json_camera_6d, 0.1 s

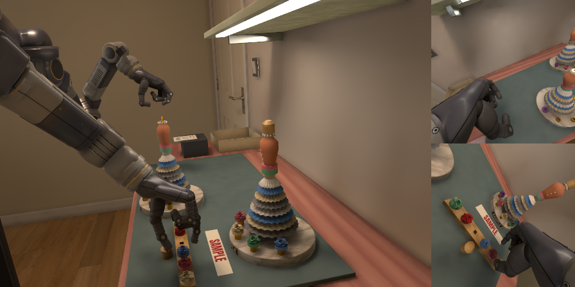R -67 186 581, 19 98 -6, 93 -16 33, 22, tips 15 21 124, 15 73 125, 6 44 74, -10 41 66, -22 39 59. L -200 -123 1022, 13 99 -7, -98 12 -16, 22, tips 17 -21 107, 17 -72 108, 6 -44 74, -10 -40 66, -21 -39 60. Base. Camera 1245, -7 -96 -27
{"right": {"position": [-0.067, 0.186, 0.581], "rotation": [-0.313, 0.116, 0.943, 0.931, -0.161, 0.329], "gripper": 0.022, "thumb": [0.015, 0.021, 0.124], "index": [0.015, 0.073, 0.125], "middle": [0.006, 0.044, 0.074], "ring": [-0.010, 0.041, 0.066], "little": [-0.022, 0.039, 0.059]}, "left": {"position": [-0.200, -0.123, 1.022], "rotation": [0.152, -0.091, -0.984, -0.980, 0.119, -0.162], "gripper": 0.022, "thumb": [0.017, -0.021, 0.107], "index": [0.017, -0.072, 0.108], "middle": [0.006, -0.044, 0.074], "ring": [-0.010, -0.040, 0.066], "little": [-0.021, -0.039, 0.060]}, "base": [0.000, 0.000, 0.000]}

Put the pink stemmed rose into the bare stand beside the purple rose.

{"right": {"position": [-0.066, 0.193, 0.582], "rotation": [-0.313, 0.116, 0.943, 0.931, -0.161, 0.329], "gripper": 0.022, "thumb": [0.015, 0.021, 0.124], "index": [0.014, 0.073, 0.125], "middle": [0.006, 0.044, 0.074], "ring": [-0.010, 0.040, 0.065], "little": [-0.022, 0.039, 0.059]}, "left": {"position": [-0.200, -0.123, 1.023], "rotation": [0.152, -0.091, -0.984, -0.980, 0.119, -0.162], "gripper": 0.022, "thumb": [0.016, -0.021, 0.107], "index": [0.016, -0.073, 0.108], "middle": [0.006, -0.044, 0.074], "ring": [-0.010, -0.040, 0.066], "little": [-0.021, -0.039, 0.060]}, "base": [0.000, 0.000, 0.000]}
